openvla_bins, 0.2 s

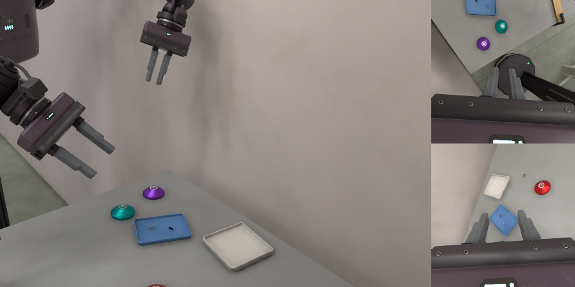R -211 29 652, 74 62 27, -38 71 -59, 48. L -148 -157 877, -30 95 9, -92 -26 -30, 15. Camera 514, 6 -91 -41

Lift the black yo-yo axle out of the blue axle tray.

147 131 139 148 175 145 84 126 142 127 132 121 137 35
